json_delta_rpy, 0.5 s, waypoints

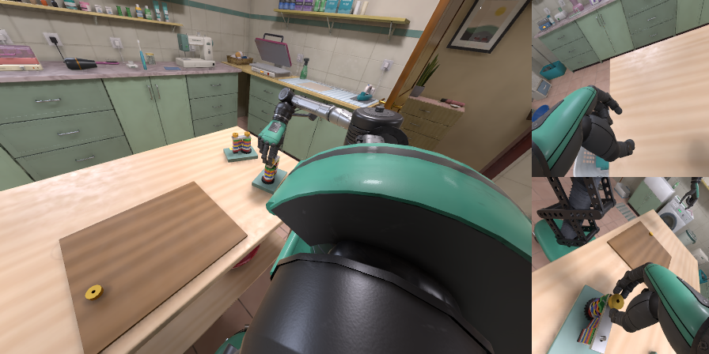R 319 -595 926, 0 1 -100, 1 100 1, 23, tips 15 29 124, 24 66 125, 7 67 125, -10 40 66, -21 39 59. L 549 303 1001, 0 -26 -97, -100 0 0, 31, tips 15 -15 124, 15 -79 125, 6 -44 74, -10 -40 66, -21 -39 60. Base. Head -61 36. Camera 102 -77 1295, 31 -71 -63, -87 -49 12

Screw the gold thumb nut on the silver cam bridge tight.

{"right": {"position": {"x": -1.9, "y": -0.1, "z": -2.0}, "rotation": {"roll": -0.6, "pitch": 0.5, "yaw": -57.5}, "grip": 0.05, "thumb": {"thumb_x": 2.1, "thumb_y": 12.4, "thumb_z": -3.3}, "index": {"index_x": -0.8, "index_y": -7.6, "index_z": -2.0}, "middle": {"middle_x": -0.7, "middle_y": -5.6, "middle_z": -1.3}, "ring": {"ring_x": 0.0, "ring_y": -0.1, "ring_z": -5.3}, "little": {"little_x": 1.0, "little_y": 1.1, "little_z": -5.2}}, "left": {"position": {"x": 0.3, "y": 0.0, "z": -0.3}, "grip": 0.33, "middle": {"middle_x": 0.0, "middle_y": 0.0, "middle_z": 0.1}, "ring": {"ring_x": 0.0, "ring_y": -0.1, "ring_z": 0.0}, "little": {"little_x": 0.0, "little_y": -0.2, "little_z": -0.3}}, "base": {"forward": 0.1, "left": -0.2, "turn_left": 0.0}, "head": {"pan": 0.2, "tilt": 0.0}}
